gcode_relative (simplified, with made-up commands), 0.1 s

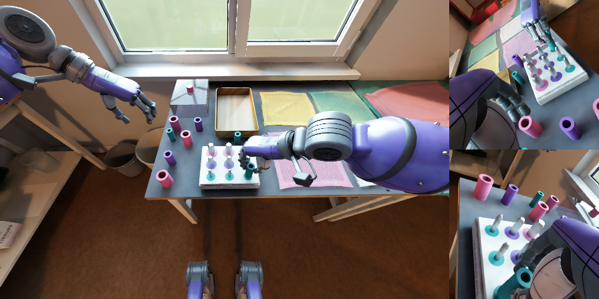R 394 -80 97, -2 4 -100, 57 82 2, 17, tips 15 30 125, 24 63 126, 6 61 125, -11 43 56. L 500 249 192, 0 0 -100, -10 100 0, 49, tips 15 -15 124, 23 -79 125, 6 -79 125, -10 -40 66. Base. Head 0 55. Camera 182 0 494, 57 0 -82, 0 -100 0

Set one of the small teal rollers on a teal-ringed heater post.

T1 G91 G1 X0.2 Y-0.1 Z-2.7 A0.0 B0.0 C0.0 S1.3
T2 G91 G1 X0.0 Y0.0 Z0.0 A0.0 B0.0 C0.0 S49.9
